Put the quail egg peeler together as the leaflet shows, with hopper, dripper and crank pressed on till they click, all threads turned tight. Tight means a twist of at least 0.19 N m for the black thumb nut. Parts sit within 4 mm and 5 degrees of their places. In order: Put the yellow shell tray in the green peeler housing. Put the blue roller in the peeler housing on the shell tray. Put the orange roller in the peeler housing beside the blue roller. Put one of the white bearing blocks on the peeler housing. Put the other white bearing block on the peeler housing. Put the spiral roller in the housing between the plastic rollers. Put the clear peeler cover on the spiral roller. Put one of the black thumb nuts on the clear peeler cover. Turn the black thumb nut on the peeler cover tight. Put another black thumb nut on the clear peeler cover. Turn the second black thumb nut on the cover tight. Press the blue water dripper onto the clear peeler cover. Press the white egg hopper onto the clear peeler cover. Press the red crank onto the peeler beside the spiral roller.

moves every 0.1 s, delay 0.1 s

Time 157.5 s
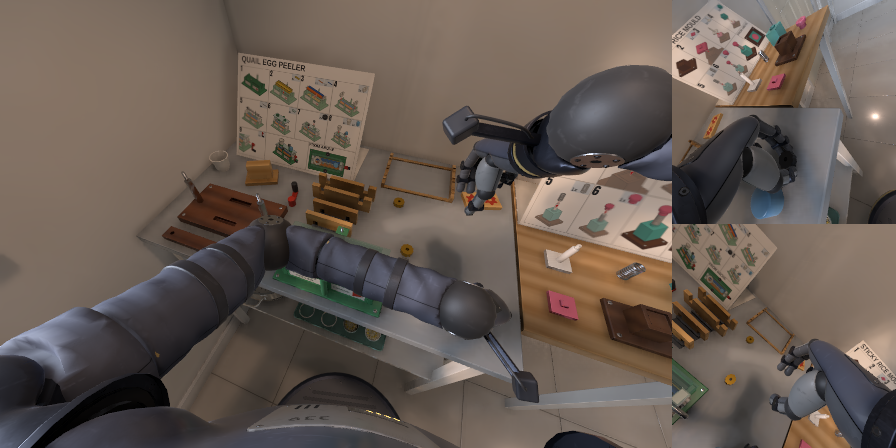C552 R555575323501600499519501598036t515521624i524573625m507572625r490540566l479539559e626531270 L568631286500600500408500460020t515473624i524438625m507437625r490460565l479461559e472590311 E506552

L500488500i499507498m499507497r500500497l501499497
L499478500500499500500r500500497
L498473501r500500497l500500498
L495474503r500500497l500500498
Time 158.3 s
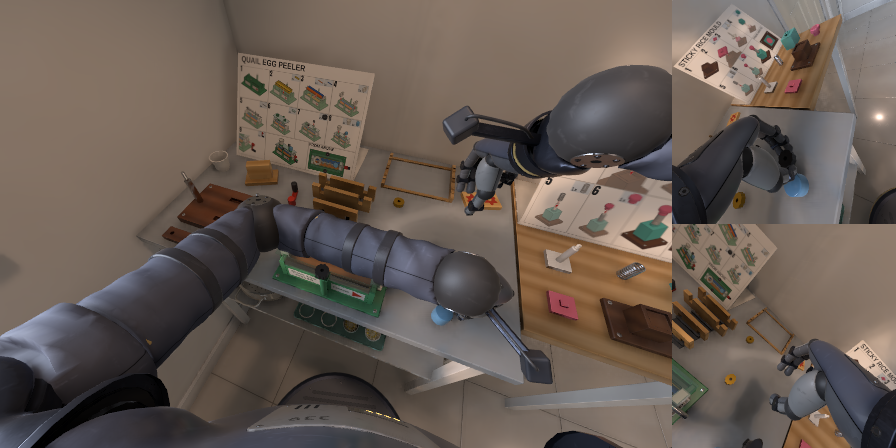C552 R555575323501600499519501598036t515521624i524573625m507572625r490540566l479539559e626531270 L561615291500600501411501455019t515471624i524438625m506437625r490459558l479460553e469583315 E506552

L460483528499490501500r499499498l500499498
L459482528499490501500
L460482528500490500500
L460483528500491500500r500498499
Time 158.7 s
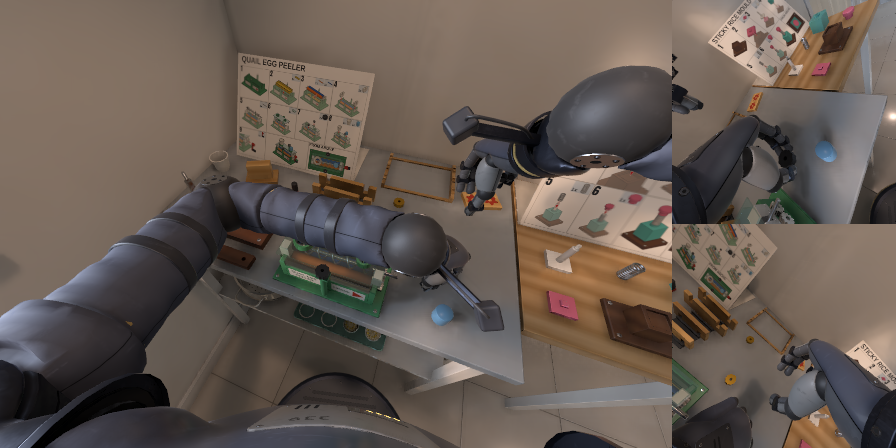C552 R555575323501600499519501598036t515521624i524573625m507572625r490540566l479539559e626531270 L544608303501600500418500442019t515471624i524438625m506437625r490458556l478458551e453577321 E506552

L460483528500491501500
L460483529500490501500e463496499
L459486529500491501500e462497496
L459489528500492501500e458493495
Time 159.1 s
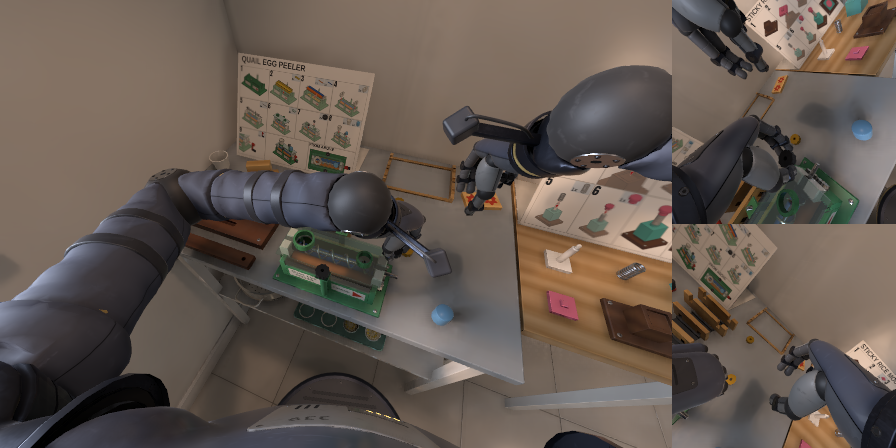C552 R555575323501600499519501598036t515521624i524573625m507572625r490540566l479539559e626531270 L527600316500600500427500431019t515471624i524438625m506437625r490457556l478458551e436574322 E506552

L458493529500491500500
L459497529500490500500
L466499524500491500500
L475499518500494500500
